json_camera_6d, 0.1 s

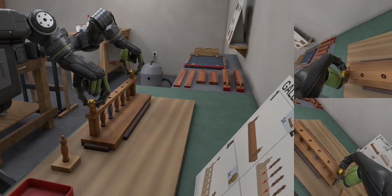R -148 9 651, 0 93 36, 100 0 1, 19, tips 17 29 124, 24 63 125, 6 63 125, -10 42 57, -22 41 52. L -61 -105 957, 0 94 35, -97 9 -24, 19, tips 16 -30 124, 24 -64 125, 6 -65 125, -10 -42 57, -22 -42 51. Base. Camera 1243, 0 -93 -36
{"right": {"position": [-0.148, 0.009, 0.651], "rotation": [-0.014, -0.355, 0.935, 1.000, -0.001, 0.015], "gripper": 0.019, "thumb": [0.017, 0.029, 0.124], "index": [0.024, 0.063, 0.125], "middle": [0.006, 0.063, 0.125], "ring": [-0.010, 0.042, 0.057], "little": [-0.022, 0.041, 0.052]}, "left": {"position": [-0.061, -0.105, 0.957], "rotation": [0.257, 0.339, -0.905, -0.966, 0.089, -0.241], "gripper": 0.019, "thumb": [0.016, -0.030, 0.124], "index": [0.024, -0.064, 0.125], "middle": [0.006, -0.065, 0.125], "ring": [-0.010, -0.042, 0.057], "little": [-0.022, -0.042, 0.051]}, "base": [0.000, 0.000, 0.000]}

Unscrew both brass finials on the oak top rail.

{"right": {"position": [-0.147, 0.009, 0.648], "rotation": [-0.374, -0.332, 0.866, 0.927, -0.132, 0.350], "gripper": 0.004, "thumb": [0.014, 0.042, 0.120], "index": [0.022, 0.055, 0.123], "middle": [0.006, 0.058, 0.123], "ring": [-0.010, 0.042, 0.056], "little": [-0.022, 0.042, 0.051]}, "left": {"position": [-0.060, -0.106, 0.957], "rotation": [0.595, 0.283, -0.752, -0.804, 0.209, -0.557], "gripper": 0.004, "thumb": [0.016, -0.048, 0.119], "index": [0.022, -0.056, 0.123], "middle": [0.006, -0.055, 0.122], "ring": [-0.010, -0.042, 0.056], "little": [-0.021, -0.041, 0.051]}, "base": [0.000, 0.000, 0.000]}
